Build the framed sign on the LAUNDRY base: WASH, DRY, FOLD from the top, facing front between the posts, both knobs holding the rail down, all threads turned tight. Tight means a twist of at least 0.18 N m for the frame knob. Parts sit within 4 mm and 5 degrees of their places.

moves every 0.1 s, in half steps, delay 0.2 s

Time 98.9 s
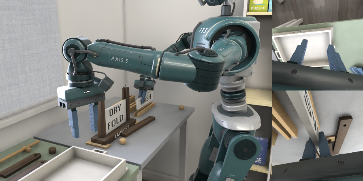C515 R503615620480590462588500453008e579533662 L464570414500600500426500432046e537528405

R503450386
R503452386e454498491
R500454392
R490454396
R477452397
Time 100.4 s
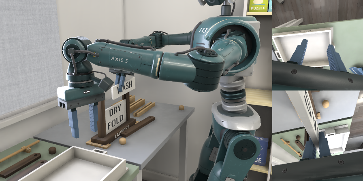C515 R474578547481591463589500454008e527529630 L464570414500600500426500432046e537528405

R489494490
R496498498
hold
hold
R495500503
R488500507
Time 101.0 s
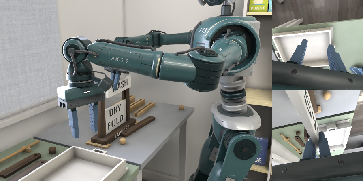C515 R471575544480590462589500453008e525528627 L464570414500600500426500432046e537528405

R480498513
R473498517
R472502515500502500500
R475504513
R486506508
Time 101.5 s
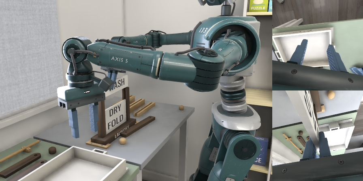C515 R466575548480591462588500453008e525529626 L464570414500600500426500432046e537528405

R493504504
R498504501
hold
hold
hold
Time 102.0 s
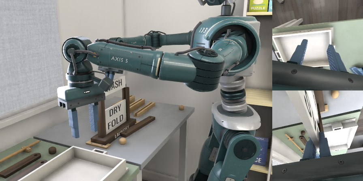C515 R464577549480590462588500453008e524529626 L464570414500600500426500432046e537528405

hold
R502502499
R502504499
R502508499
R500510500
R500510500
R500510500
R502508499
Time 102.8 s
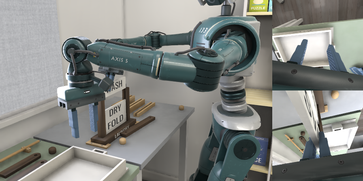C515 R464578548480590462588500453008e524530626 L464570414500600500426500432046e537528405

R502506499
hold
hold
hold
R500514500
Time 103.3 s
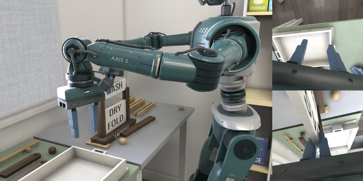C515 R464580548480590462588500453008e524531626 L464570414500600500426500432046e537528405

R500530500
R500548500
R500554500
R500550500
R500534500
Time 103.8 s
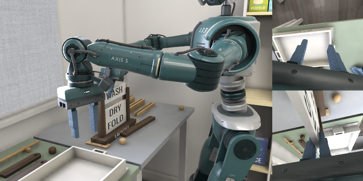C515 R464589548480591462588500453008e525535625 L464570414500600500426500432046e537528405

R500520500
R500510500
hold
hold
R498500501
hold
